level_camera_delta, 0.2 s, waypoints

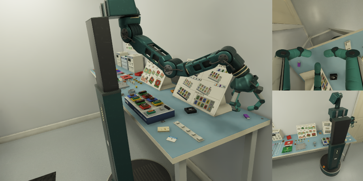R 411 368 689, 0 100 0, -87 0 50, 38, tips 0 -27 137, 24 14 137, -24 14 136. Base. Camera 509, -4 32 95, 99 11 0

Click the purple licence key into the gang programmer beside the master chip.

R500541501501499500499t500501500i499500500m501500500 B500500500
